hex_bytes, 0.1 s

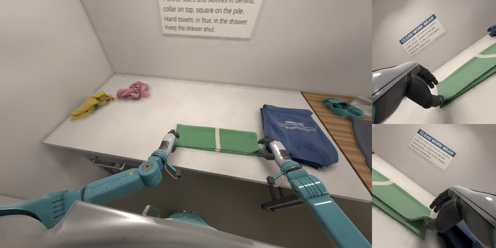R 358 526 294, -11 81 58, 10 -57 81, 30, tips 15 24 125, 21 69 126, 4 69 125. L -50 527 329, 24 81 54, -10 57 -82, 31, tips 15 -24 124, 21 -69 125, 4 -70 126. Base. Head 10 50. Camera 1397, 0 77 64, 100 0 0

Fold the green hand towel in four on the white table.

80A818792800800800AFB8008008008008008008008008008077EB792800800800AD8800800800800800800800800800800800800800800
